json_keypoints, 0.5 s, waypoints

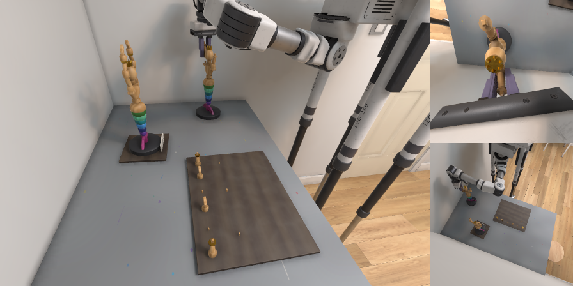R 630 -227 270, 0 -1 -100, 92 40 0, 18. Base. Camera 679 697 495, -9 -79 -60, -100 9 3
{"arm": {"points": [629.4, -226.2, 390.5, 612.6, -234.5, 270.5, 647.1, -219.6, 270.5]}, "base": [0.0, 0.0, 0.000]}

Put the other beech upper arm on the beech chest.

{"arm": {"points": [628.7, -226.4, 365.3, 615.0, -233.4, 245.3, 643.0, -221.3, 245.3]}, "base": [0.0, 0.1, 0.000]}
